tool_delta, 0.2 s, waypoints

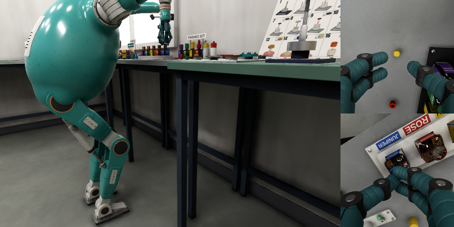R -23 -82 1182, 0 100 0, -18 0 98, 0, tips 0 -5 145, 12 3 146, -12 3 146. L -34 -87 1549, 0 100 0, 81 0 59, 24, tips 0 22 146, 12 -20 146, -12 -20 146. Base. Camera 883, 0 28 96, 100 2 0

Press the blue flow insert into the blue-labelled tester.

R486471491500500500511t500487501i500514501m500514501 L500499499500499500499t500500501i500500500m500500500 B500500500
